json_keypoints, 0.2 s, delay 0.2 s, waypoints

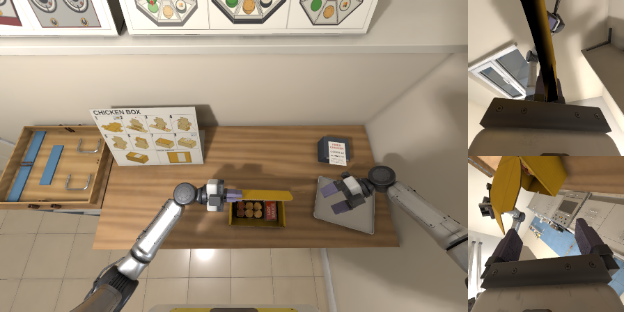R 309 -351 196, -34 80 -49, -49 -60 -64, 94. L 318 -16 259, -2 -100 0, 82 -2 57, 2. Base. Head 0 69. Camera 216 0 886, 36 0 -93, 0 -100 0
{"right": {"points": [349.8, -447.7, 254.7, 337.3, -317.4, 231.8, 281.4, -385.4, 159.3]}, "left": {"points": [320.6, 104.1, 258.9, 327.0, -16.1, 265.2, 308.8, -15.7, 252.4]}, "base": [0.0, 0.0, 0.000], "head": [0.001, 1.201]}

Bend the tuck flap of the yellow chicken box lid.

{"right": {"points": [405.0, -440.3, 241.1, 408.9, -307.5, 239.0, 329.8, -355.2, 172.1]}, "left": {"points": [299.8, 104.1, 249.1, 304.9, -16.1, 257.9, 290.9, -15.8, 239.6]}, "base": [0.1, 0.1, -0.001], "head": [0.013, 1.193]}
